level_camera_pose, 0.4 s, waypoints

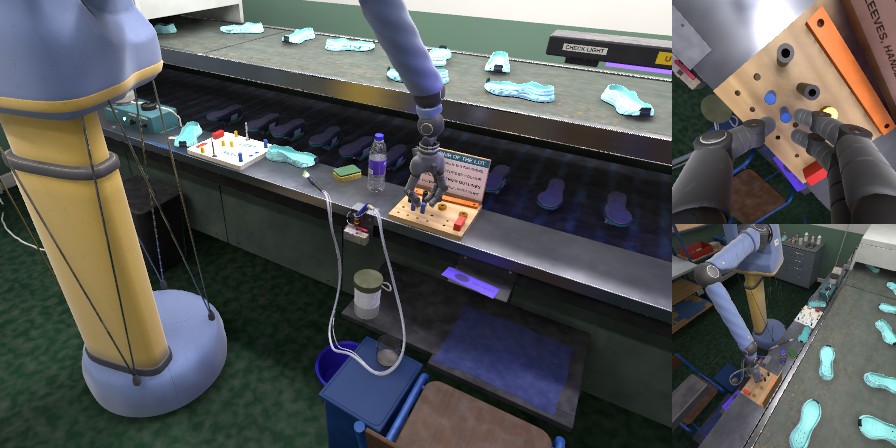R 295 741 1267, 5 100 5, 95 -6 30, 21, tips 0 -22 177, 15 21 178, -15 21 178. Base. Camera 1562, 0 55 83, 100 -1 0
R574685567505600505595494530021t500500500i500500500m500500500 B500500500

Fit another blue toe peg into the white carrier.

R574689567505600505595493530021
